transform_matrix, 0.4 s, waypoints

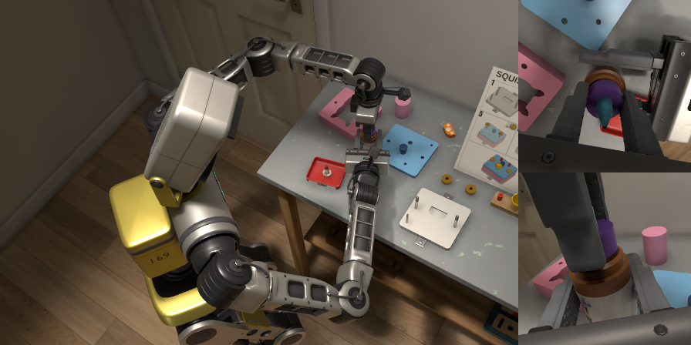R 541 116 106, 50 86 -10, 87 -50 1, 43. L 534 102 153, 0 0 -100, -61 -79 0, 32. Base. Camera 100 -748 1409, 8 56 -82, 92 -35 -15
right matrix: 0.044 0.866 0.499 0.541 0.088 -0.501 0.861 0.116 0.995 0.006 -0.098 0.106; gripper: 0.043
left matrix: 0.789 -0.614 -0.001 0.534 -0.614 -0.789 -0.003 0.102 0.001 0.003 -1.000 0.153; gripper: 0.032
base: 0.000 0.000 0.000

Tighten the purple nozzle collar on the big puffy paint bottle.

right matrix: 0.047 0.866 0.498 0.541 0.089 -0.501 0.861 0.116 0.995 0.004 -0.101 0.107; gripper: 0.032
left matrix: 0.002 -1.000 -0.002 0.533 -1.000 -0.002 -0.002 0.102 0.002 0.002 -1.000 0.153; gripper: 0.021
